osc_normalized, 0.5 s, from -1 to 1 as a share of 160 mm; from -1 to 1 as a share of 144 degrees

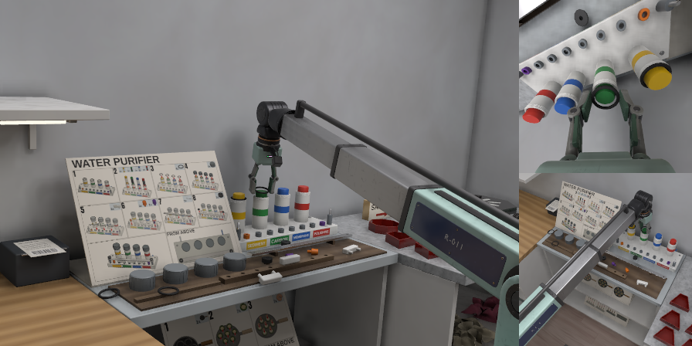R 988 -179 150, 20 -7 -98, 34 94 0, 46. Base. Camera -327 943 495, 75 -64 -17, -64 -77 6

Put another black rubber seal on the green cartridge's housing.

[0.011, -0.003, -0.012, 0.018, 0.049, 0.000, 0.05, 0.000, 0.000, 0.000]
